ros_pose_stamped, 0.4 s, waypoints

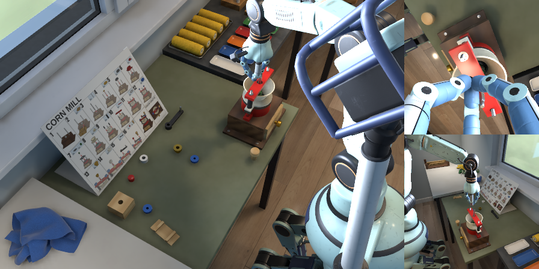R 364 -167 273, 0 1 -100, 56 -83 0, 1, tips 0 -8 147, 6 4 146, -9 5 146. Base. Camera 20 762 1190, 31 -54 -78, -86 -50 0
pose: {position: {x: 0.3637, y: -0.1674, z: 0.2730}, orientation: {x: -0.955, y: -0.295, z: -0.003, w: 0.002}}
gripper: {position: 0.0008}
thumb: {thumb_x: 0.0000, thumb_y: -0.0084, thumb_z: 0.1468}
index: {index_x: 0.0059, index_y: 0.0038, index_z: 0.1461}
middle: {middle_x: -0.0085, middle_y: 0.0048, middle_z: 0.1465}
base: {forward: 0.0000, left: 0.0000, turn_left: 0.000}

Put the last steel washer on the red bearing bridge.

pose: {position: {x: 0.3588, y: -0.2638, z: 0.2797}, orientation: {x: -0.956, y: -0.295, z: 0.001, w: -0.002}}
gripper: {position: 0.0000}
thumb: {thumb_x: 0.0000, thumb_y: -0.0026, thumb_z: 0.1435}
index: {index_x: -0.0013, index_y: -0.0008, index_z: 0.1417}
middle: {middle_x: -0.0003, middle_y: -0.0004, middle_z: 0.1417}
